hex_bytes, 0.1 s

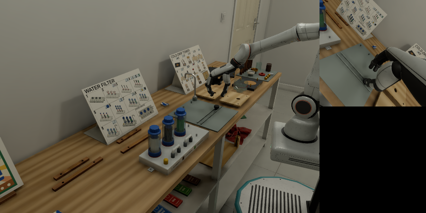R 344 607 1410, -1 100 -1, -94 0 34, 40, tips 21 36 177, 34 97 178, 8 97 178, -14 57 94, -30 55 85. Base. Camera 1517, 0 44 90, 100 0 0

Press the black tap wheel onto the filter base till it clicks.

7A77EF8AF7FF808818B60800800800800800800800800800800800800800800800800800800
